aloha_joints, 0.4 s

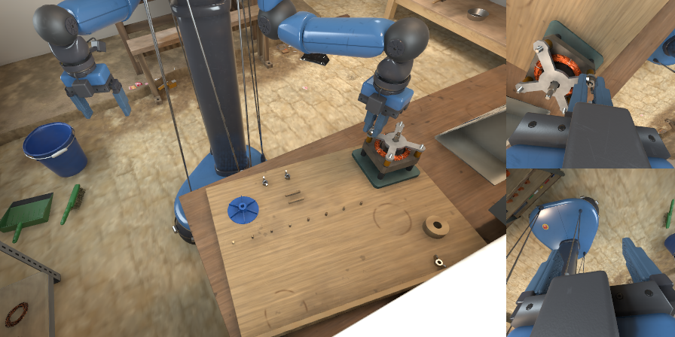R joints 12 -35 138 0 -103 -12, 215 -245 157, 0 0 -100, 0 -100 0, 94. L joints 44 -6 112 0 -105 -91, 307 431 124, 0 0 -100, -74 -67 0, 14. Torso joints 799. Base. Camera 812 155 635, -62 -3 -79, 3 100 -6
[0.760, -0.111, 1.950, 0.001, -1.838, -1.596, 0.15, 0.214, -0.618, 2.411, 0.002, -1.793, -0.214, 1.00, 0.799, 0.000, 0.000, 0.000]

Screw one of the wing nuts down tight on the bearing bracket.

[0.760, -0.111, 1.950, 0.001, -1.838, -1.585, 0.27, 0.214, -0.617, 2.411, 0.002, -1.793, -0.214, 1.00, 0.799, 0.000, 0.000, 0.000]
